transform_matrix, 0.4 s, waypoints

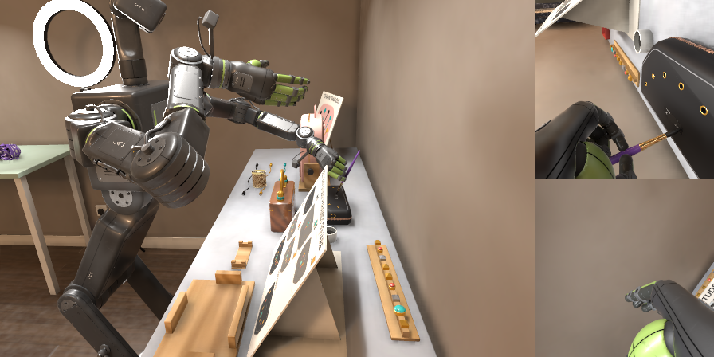R 412 -19 509, 45 89 -2, 82 -43 -38, 96, tips 15 -12 123, 21 106 124, 4 106 125, -13 107 122, -28 104 102. L 558 349 118, 82 4 -58, -6 100 -2, 0, tips 18 -35 107, 19 -54 108, 7 -45 63, -10 -43 56, -22 -42 51. Base. Camera 557 -863 577, -21 91 -35, 98 21 -5
right matrix: 0.346 0.821 0.454 0.412 -0.160 -0.425 0.891 -0.019 0.924 -0.381 -0.016 0.509; gripper: 0.096; thumb: 0.015 -0.012 0.123; index: 0.021 0.106 0.124; middle: 0.004 0.106 0.125; ring: -0.013 0.107 0.122; little: -0.028 0.104 0.102
left matrix: -0.576 -0.060 0.815 0.558 -0.054 0.998 0.036 0.349 -0.816 -0.024 -0.578 0.118; gripper: 0.000; thumb: 0.018 -0.035 0.107; index: 0.019 -0.054 0.108; middle: 0.007 -0.045 0.063; ring: -0.010 -0.043 0.056; little: -0.022 -0.042 0.051
base: 0.000 0.000 0.000

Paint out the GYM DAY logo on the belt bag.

right matrix: 0.346 0.821 0.454 0.411 -0.161 -0.425 0.891 -0.019 0.924 -0.381 -0.015 0.509
left matrix: -0.574 -0.060 0.816 0.561 -0.054 0.998 0.035 0.328 -0.817 -0.024 -0.576 0.119; thumb: 0.019 -0.044 0.103; index: 0.021 -0.044 0.102; ring: -0.011 -0.042 0.057
